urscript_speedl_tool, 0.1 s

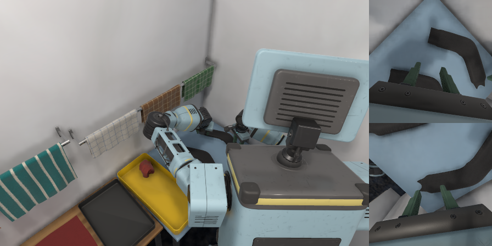R 331 1013 873, 1 100 -1, -36 2 93, 47. L 130 982 932, 8 93 36, 98 0 -22, 47. Base. Camera 1099, 2 70 72, 100 -2 0

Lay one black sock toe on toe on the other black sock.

speedl(in_tool([-0.004, 0.008, 0.035, 0.00, 0.00, 0.00]), a=5) # right
rq_move(146) # right
speedl(in_tool([0.129, 0.026, 0.105, 0.00, 0.00, 0.00]), a=5) # left
rq_move(152) # left
set_base([0.000, 0.000, 0.00])
